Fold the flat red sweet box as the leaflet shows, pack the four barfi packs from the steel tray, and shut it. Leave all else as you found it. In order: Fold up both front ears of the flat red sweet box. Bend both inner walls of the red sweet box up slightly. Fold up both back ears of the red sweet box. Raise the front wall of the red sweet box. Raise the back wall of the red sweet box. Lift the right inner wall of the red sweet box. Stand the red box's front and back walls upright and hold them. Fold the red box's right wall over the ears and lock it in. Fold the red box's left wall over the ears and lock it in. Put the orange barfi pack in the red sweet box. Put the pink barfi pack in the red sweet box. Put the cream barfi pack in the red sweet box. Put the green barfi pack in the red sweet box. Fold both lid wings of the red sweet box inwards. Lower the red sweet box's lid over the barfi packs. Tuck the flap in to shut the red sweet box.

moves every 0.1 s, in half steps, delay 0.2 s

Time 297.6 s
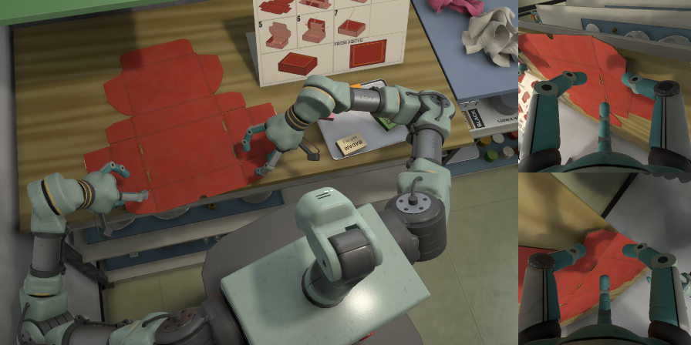C567 R513763374450583477424445466061t500461647i533519647m467519647e610734390 L437762351539583540441556442058t500536645i532481647m467481647e409750268

R465468484 L516484505503498495500t500501502
R472474488t500502500 L485496494504498493500t500508504
R494480494498500503500t500496502 L452514479508498491500t500512504
R523490504497500505500t500492503 L437534470512500488500t500513504
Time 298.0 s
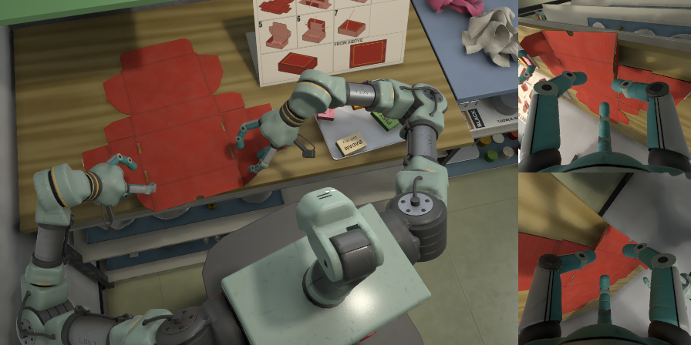C567 R508757373449583476425444465050t500478643i533519647m467519647e604732392 L442755353540582540441557442048t500521642i532481647m467481647e409748273

R554510515497500510500t500488503 L450554475515500486500t500510502
R570532523494500515500t500488502 L480564486515500486500
R556556519492500518500 L520544502514500488500t500503500
R526566511491500520500e562536453 L544508512512500488500
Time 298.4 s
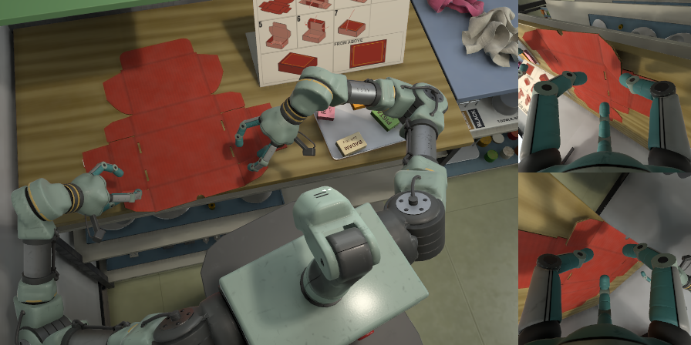C567 R510756373446581475427441466054t500471645i533519647m467519647e608732391 L433760349545577545446564445058t500535647i532481647m467481647e410752263

R489546496492500518500 L551470516511500490500
R460510486494500515500 L549448515511500490500e516516535
R449470479495500513500 L555442516510500492500e517514542
R451446480496500511500 L565450520507500492500
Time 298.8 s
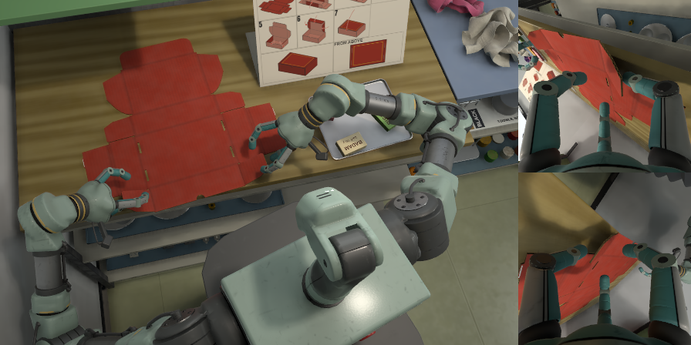C567 R516765375438573471434431470060t500463646i533519647m467519647e620738383 L439764351551570550451572451059t500538647i532481647m467481647e416759261

R448440478496500511500 L576470524505500496500
R438450475497500510500 L581492527
R427472471496500507500 L576514524501500498500
R421492469 L562528520
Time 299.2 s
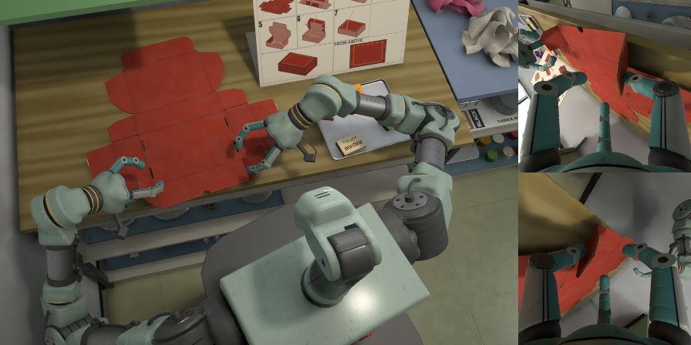C567 R507759372433567469439426472061t500462646i533519647m467519647e613740385 L449756354554565553454576454060t500538647i532481647m467481647e419761268

R427514471t500501500 L547534514t500500499
R439526473 L536534510
R455534478 L526530506
R467534485 L519526504
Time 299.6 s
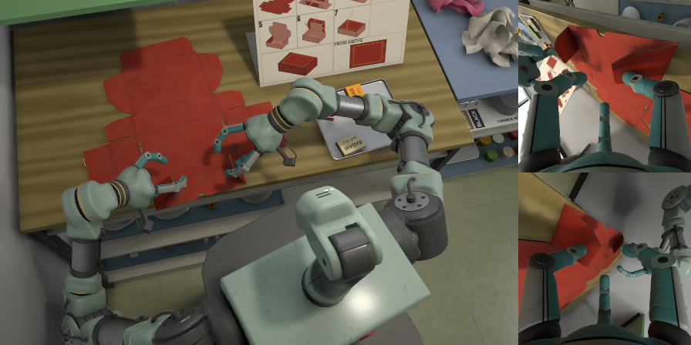C567 R494756368431565468441424473061t500461647i533519647m467519647e600743388 L461760358554565554455576454060t500538647i532481647m467481647e425766273

R478532490 L511516502
R485526494 Lt500500501
R491516495
Lt500501501
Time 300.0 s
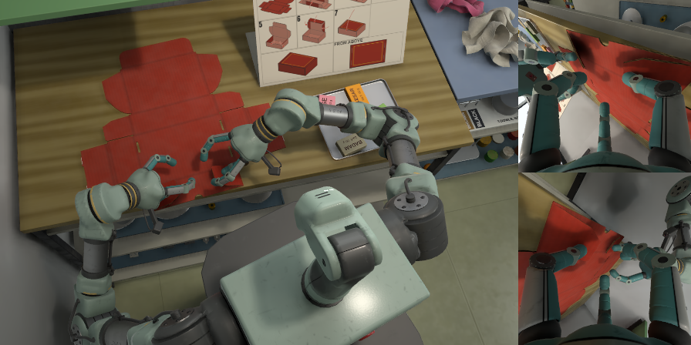C567 R487762365431565468441424473060t500462646i533519647m467519647e593748386 L464765360555564554455576454059t500538646i532481647m467481647e428769272

Lt500502501
hold
R501498498 Lt500503501
hold
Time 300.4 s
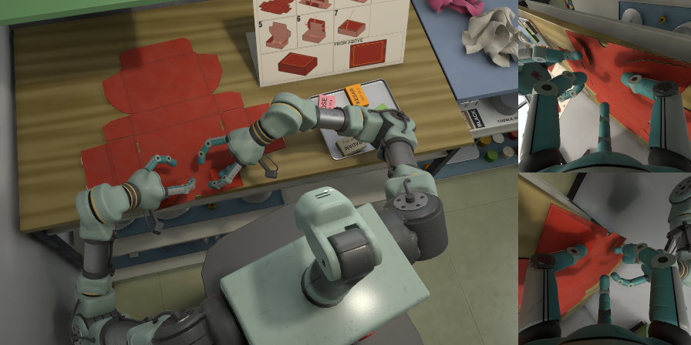C567 R485765364431565468441424473060t500462646i533519647m467519647e593749385 L464765359554565554455576454058t500536646i532481647m467481647e428769272

Lt500504501
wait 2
R506484501 L489488498
R515468506 L477474496t500505500
R531448514t500499501 L453452493t500504500
R550440522 L435440487t500502500
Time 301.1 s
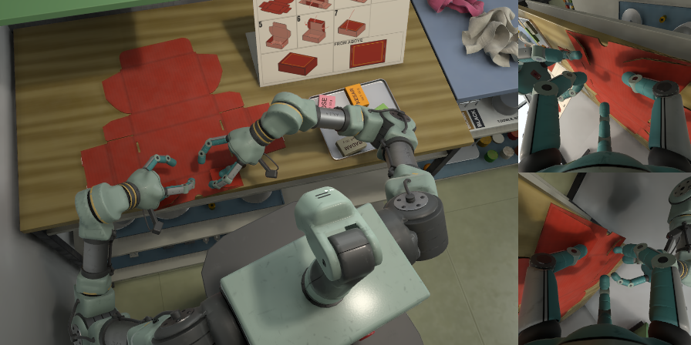C567 R486763365431565468441424473060t500463646i533519647m467519647e593748386 L463763359554565554455576454061t500539647i532481647m467481647e427768272

R570452527t500499500 L415448478t500499500
R587474533 L403468471t500498500e459464471
R598496546t500500499 L391490475t500497500
R600506563 L383504486
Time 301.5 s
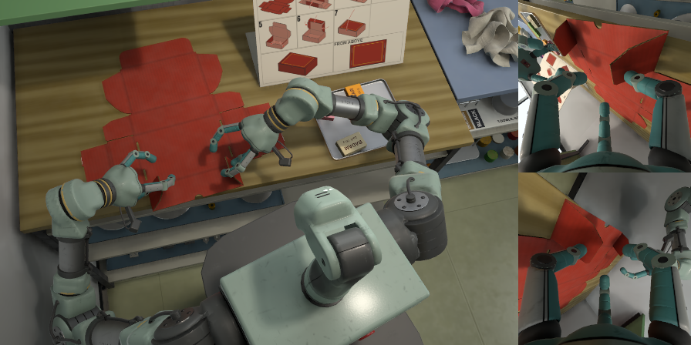C567 R497755370431565468441424473061t500462647i533519647m467519647e603742387 L449755357554565554455576454061t500540647i532481647m467481647e419761270

R596512582503500495500 L374512500498500503500
R587518593507500488500 L370518516492500509500
R570524606515502471500 L372524543480502523500
R551528614518504457500 L382528565468502535500
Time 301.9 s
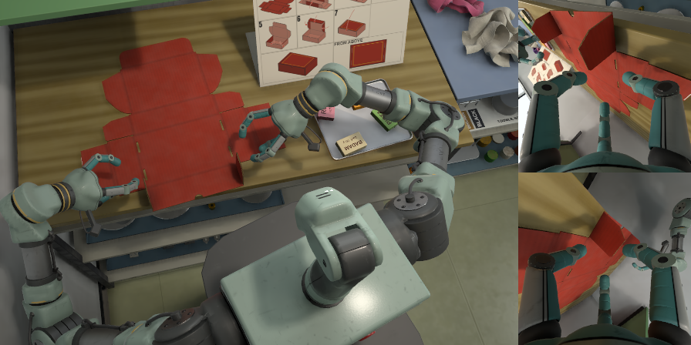C567 R512757380432566469440425472061t500462646i533519647m467519647e616738384 L430757356554565553454576454060t500538647i532481647m467481647e414756266

R532530603520504454500 L404530569464502537500
R520532579517502464500 L427532557470502531500
R511534544511502477500 L459536534481500521500
R506534517 L485534514
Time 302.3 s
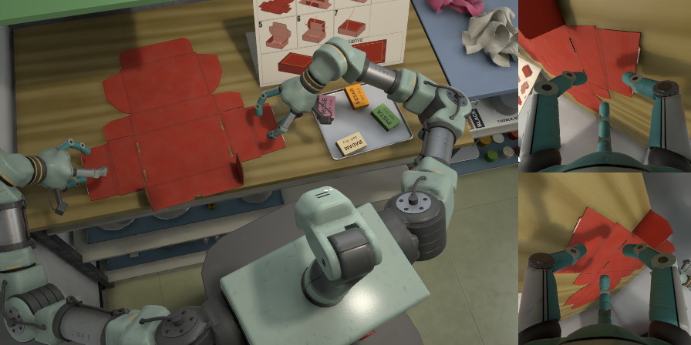C567 R521763400448582477425443467061t500462646i533519647m467519647e617729388 L410763366542582539441557443060t500538647i532481647m467481647e405741278

R502522501 L499524502
R500510496
hold
hold
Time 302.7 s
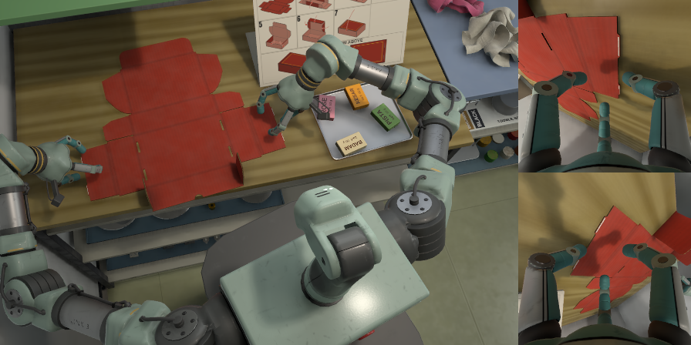C567 R522768404454587480420450466061t500462646i533519647m467519647e614728390 L407768369537587534437550440060t500538647i532481647m467481647e405737284

hold
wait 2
R498502496 L505500499
R495506497 L507504500
R489508496 L512508503
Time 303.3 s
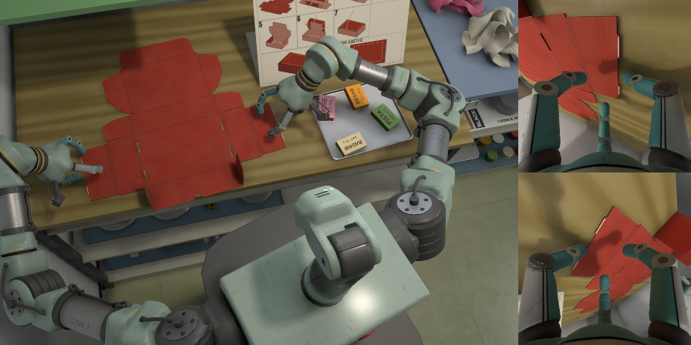C567 R522768403454587480420450466061t500462646i533519647m467519647e614728390 L407769369536587534438550440060t500538647i532481647m467481647e405737284

R485506494 L516508505
R482504492 L522506506
R480502491t500500501 L525504505
R482502492 L523504504t500502500e511514513
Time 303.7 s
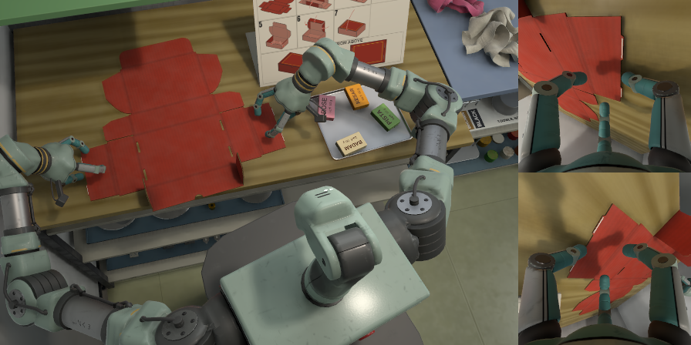C567 R519770403454587480420450466060t500463646i533519647m467519647e612729391 L409770370536587534437550440059t500536646i532481647m467481647e406738284

R482502492t500500501 L523504504t500502500
hold
Lt500498500
R490504494t500504500 L513506501t500496500
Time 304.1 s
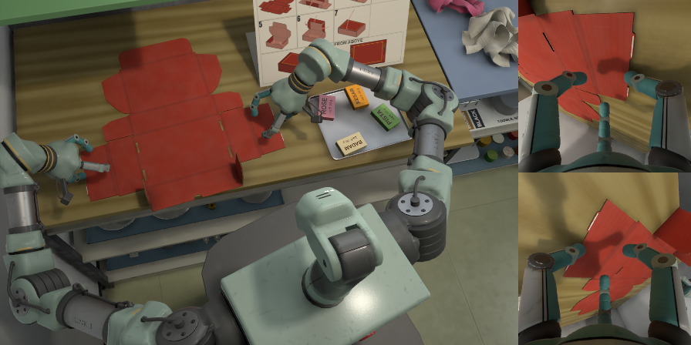C567 R518769402455587481419452466062t500459647i533519647m467519647e610729391 L411769371534587534436549440062t500542646i532481647m467481647e407739286

R491502495t500505500 L513502501t500495500
R492498493t500506500 L513498501t500494500
R492492493t500507500 L513494501t500493500
R492486493t500509500 L512488500t500491500
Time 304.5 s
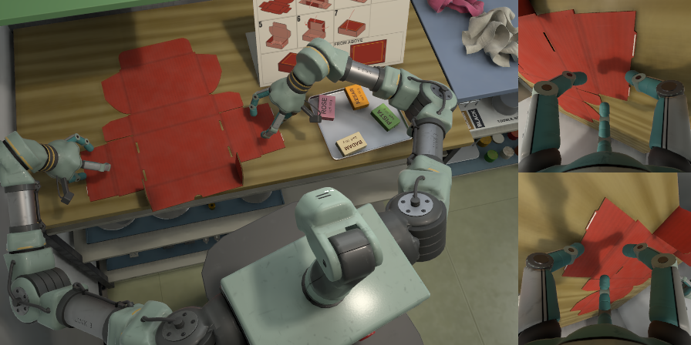C567 R517769402456588481419452466063t500458647i533519647m467519647e609729392 L411769371534588534436548440063t500543647i532481647m467481647e407739286

R492482493 L513482498t500489499
R492474493t500513498 L514474499t500488499
R491468492t500515498 L516468500t500487498
R484460491t500516497 L521460503t500485498
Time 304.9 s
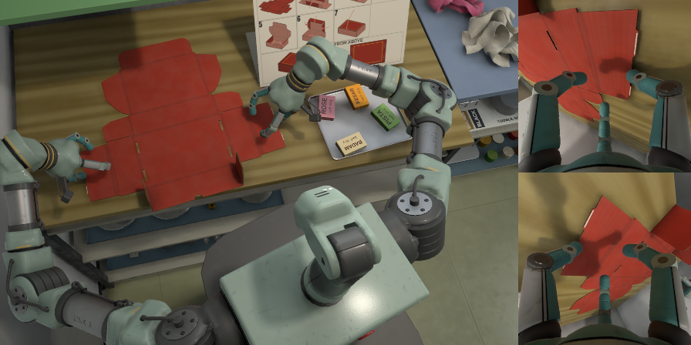C567 R517767402456587481419452466065t500455648i533519647m467519647e609728392 L411767371535587534437548440064t500544648i532481647m467481647e407739286

R477456489t500517497 L528456507t500484497
R467456485t500518496 L538458511t500483497
R460462481t500518496 L546464513t500483497
R457474482t500517496 L547476514t500484497
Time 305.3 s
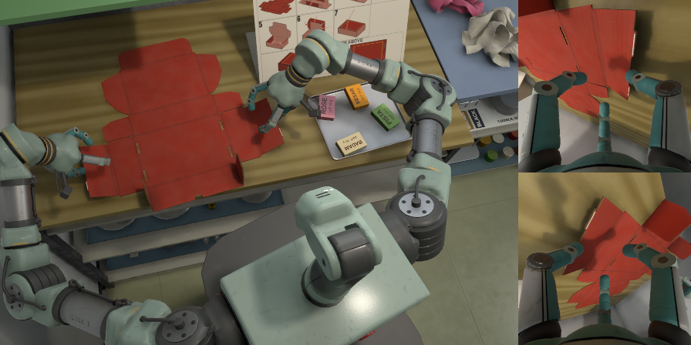C567 R515759401456588481419452466063t500458647i533519647m467519647e607724394 L413759371534588534437548440062t500541647i532481647m467481647e405735287

R462484482t500513497 L540486514
R479484492t500504500 L523484509t500496499
R495472504t500494502 L503474506502500497500t500505501
R499466530499500506500t500489503 L486466524505500496500t500510502
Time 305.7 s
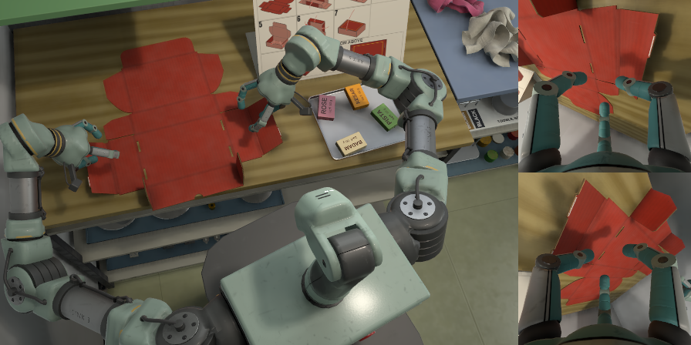C567 R509756399455587481420451465052t500475643i533519647m467519647e602724396 L419756374536587534437549440052t500526644i532481647m467481647e406734290

R489470558498500508500t500489502 L476470553506500494500t500510502
R471486588497500510500 L474484587507500492500t500507501
R459502601496500511500 L473502605508500491500
R458534594497500510500 L479534599509500493500
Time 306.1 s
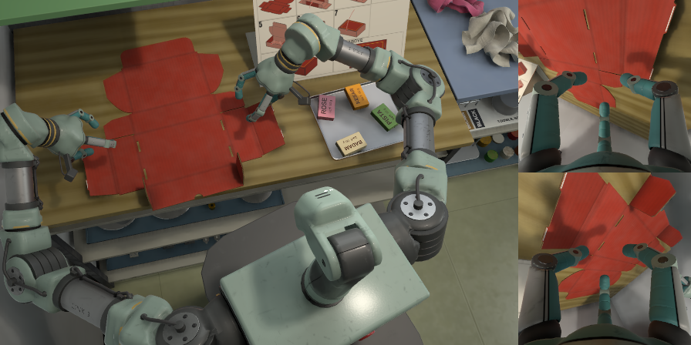C567 R506751408452585479422447466059t500464646i533519647m467519647e598721397 L416751382539585536439553441058t500536646i532481647m467481647e407729298

R465558575498500508500 L485558580
R476568544 L495570548
R486564520 L500564523503500499500
R494552503 L503554506
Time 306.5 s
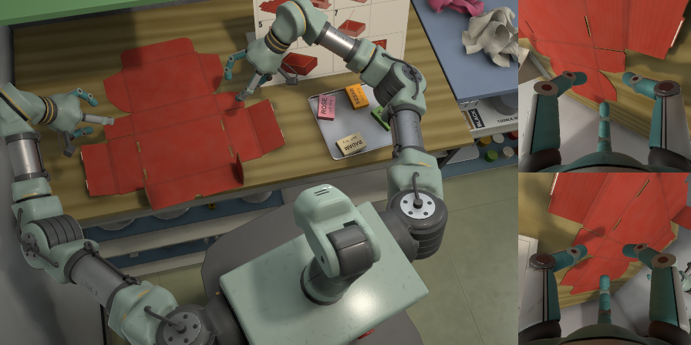C567 R500759423448582477425443467060t500463646i533519647m467519647e589723398 L413759397542582539441557443059t500538646i532481647m467481647e414727310

R497540498 L504540500
R498524496 L504524498
hold
hold
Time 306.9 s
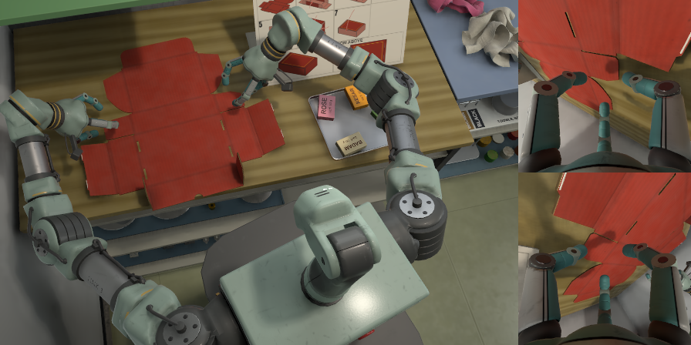C567 R499767423447582477425443467060t500463646i533519647m467519647e588727397 L413767399542582539441558444059t500538646i532481647m467481647e416730311

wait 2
R500504496 L504500500
R497510494500502500500 L508504502
R489510491 L514508504e516508516
R483504490 L516508505
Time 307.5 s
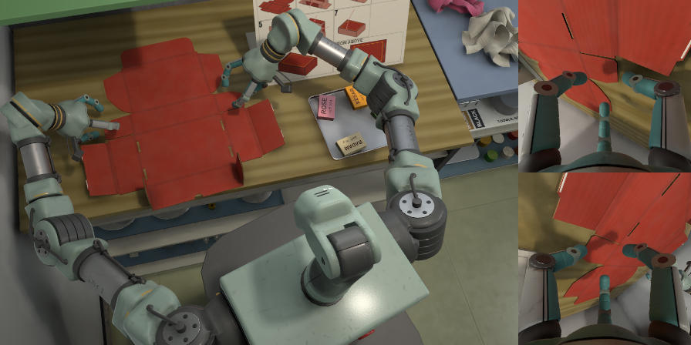C567 R498768423447582477425443467060t500463646i533519647m467519647e588728397 L414768399542582539441558444059t500538646i532481647m467481647e417731311

R480500491t500499501 L520504505500502500500
R482500492t500498501 L521502503t500502501
R487500495 L521502503
R490502494 L523504504
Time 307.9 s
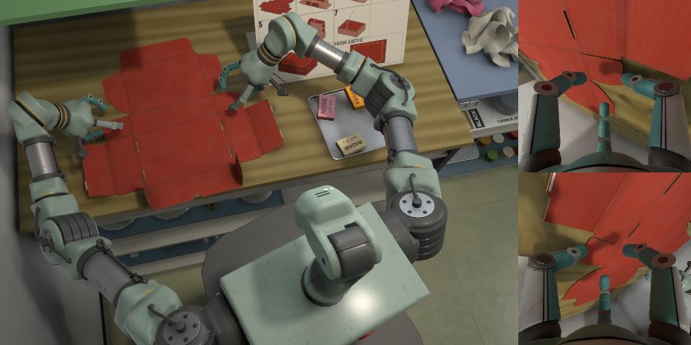C567 R496769422447582478424443468060t500463646i533519647m467519647e586728397 L416769400542582539440557444059t500536646i532481647m467481647e418732312

R492502493 L521506503t500500501
R494500494
R494496494t500502501 L518506501500500496500t500498501
R494492494 L518502501
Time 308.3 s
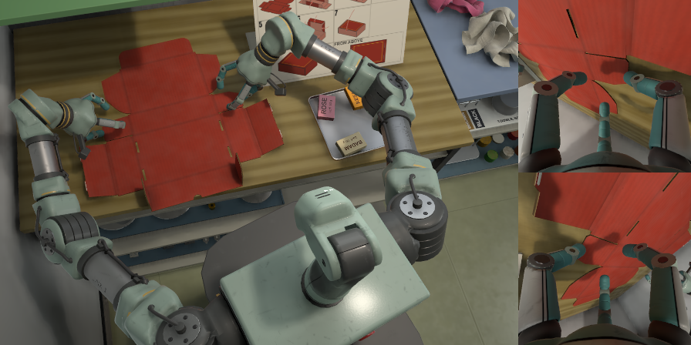C567 R495769422448583479424444468062t500460647i533519647m467519647e585728397 L417769400541583539439556444061t500540646i532481647m467481647e419732313

R494490494t500504500 L515500502t500497501
R494486494 L513496501t500496500
R494480494t500508499 L513492501t500495500
R494472494t500509499 L513486501t500494500
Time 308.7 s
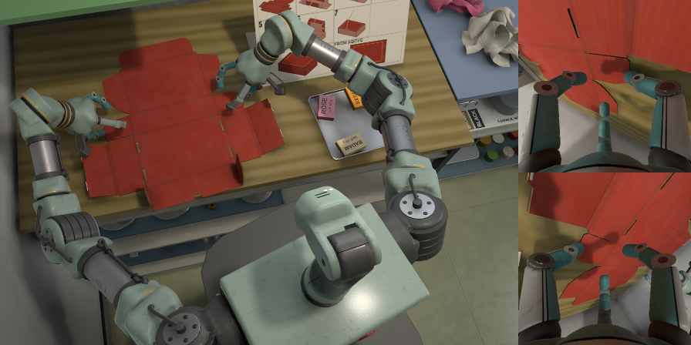C567 R495768422448583478424444468064t500457648i533519647m467519647e585727397 L418768400541583539439556444062t500541647i532481647m467481647e419732313

R491466492t500511498 L513480501t500493499
R486460489t500512498 L513472501t500491499
R478456487t500512498 L516466500t500489498
R470456484t500513498 L521462503t500488498
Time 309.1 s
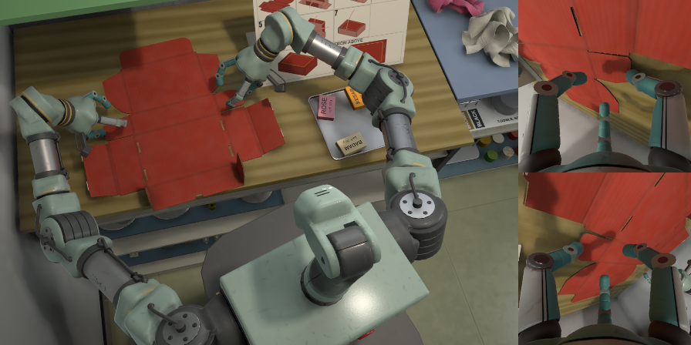C567 R495764422448583479424444468064t500457648i533519647m467519647e585726398 L418767401541583538439556444063t500543648i532481647m467481647e418732313

R466462482 L527460505t500487498
R468472483t500512498 L534458509t500487498
R489486491497498505500t500509498 L538464511t500487497
R516500500496498507500t500503500 L536472510
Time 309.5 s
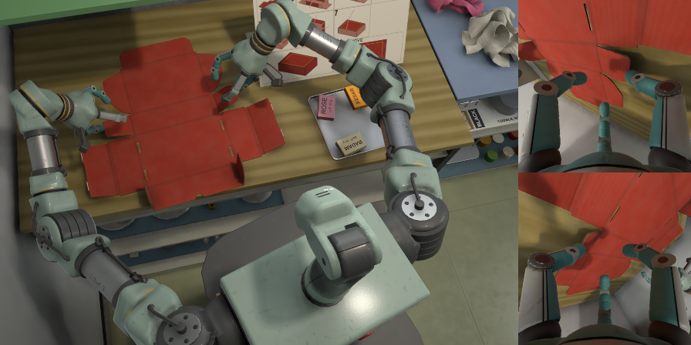C567 R492757421448583479423444468060t500463646i533519647m467519647e582722399 L419761401540583539439556444062t500542647i532481647m467481647e417729313

R552518514493500512500t500497502 L513484501501500494500
R569536520493500517500t500494502 L486492492504500493500t500499500
R558556516491500520500t500493502 L454510480508500491500t500502501
R526564506492500521500t500493501 L435530473511500490500t500507502
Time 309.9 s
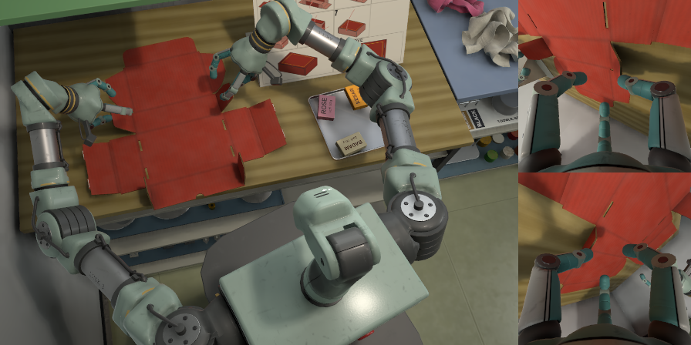C567 R492756421446581477425442468054t500472645i533519647m467519647e584722399 L424756402542582539440557444054t500530645i532481647m467481647e418728314

R486542492492500518500 L447554476513498487500t500508502
R456508484494500515500t500497500 L476566486515498486500t500506501
R448468481495500513500 L515546497514500485500
R450448482495500513500 L544508508512500488500
